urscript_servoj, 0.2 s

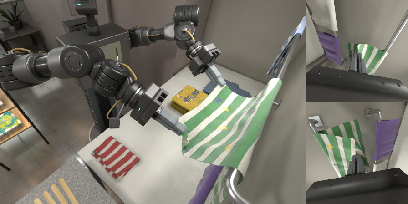R joints 122 24 -100 67 -43 -5 29, 799 -153 1321, 87 32 -37, -35 -13 -93, 2. L joints 112 12 -69 67 -70 -38 33, 767 83 1323, 92 -13 -37, 37 -5 93, 2. Torso joints 687. Base. Camera 919 -364 1649, -50 49 -72, 67 74 4
servoj([2.1316, 0.4128, -1.7391, 1.1669, -0.7553, -0.0841, 0.5085]) # right
rq_move(250) # right
servoj([1.9470, 0.2172, -1.1986, 1.1672, -1.2136, -0.6611, 0.5744]) # left
rq_move(251) # left
set_torso([0.687])
set_base([0.000, 0.000, 0.0000])

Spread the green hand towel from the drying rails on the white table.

servoj([2.2268, 0.3739, -1.7696, 1.1400, -0.8930, 0.0775, 0.5466]) # right
rq_move(255) # right
servoj([2.0464, 0.2032, -1.2026, 1.1285, -1.4136, -0.5224, 0.6851]) # left
rq_move(255) # left
